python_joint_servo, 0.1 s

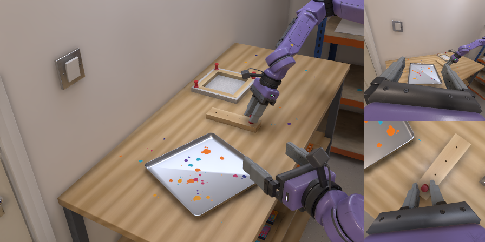R joints 89 54 72 118 43 65 31, 499 -147 46, 38 19 -91, 44 -90 0, 30. L joints 123 114 60 112 -4 -62 114, 460 380 300, 60 -80 -7, -80 -60 -5, 94. Torso joints 785. Base. Camera 503 1014 819, 17 -81 -56, -98 -17 -5
right.servo_j([1.547, 0.944, 1.249, 2.064, 0.749, 1.126, 0.540])
right.gripper.move(0.030)
left.servo_j([2.149, 1.985, 1.054, 1.953, -0.073, -1.080, 1.993])
left.gripper.move(0.094)
torso.move(0.785)
base.move(0.000, 0.000, 0.000)

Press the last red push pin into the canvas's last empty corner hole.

right.servo_j([1.539, 0.936, 1.247, 2.056, 0.741, 1.119, 0.548])
